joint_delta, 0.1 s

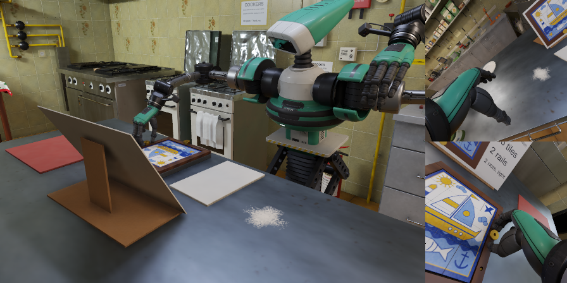R joints 77 94 -71 114 73 -52 28, 488 -414 49, 1 0 -100, 100 -2 1, 34, tips 15 22 124, 24 71 125, 7 71 126, -10 40 65, -21 39 58. L joints 101 99 -46 126 96 -87 29, 379 366 307, 16 0 -99, -99 0 -16, 96, tips 15 12 123, 21 -106 124, 4 -106 125, -13 -107 122, -28 -104 102. Torso joints 220. Base. Camera 1163 598 468, -68 -65 -34, -69 72 -1

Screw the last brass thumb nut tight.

R496495504420736535124501t500501500i500500500m500500500r500500501l500500501 L500499500500500500500500 B500500500
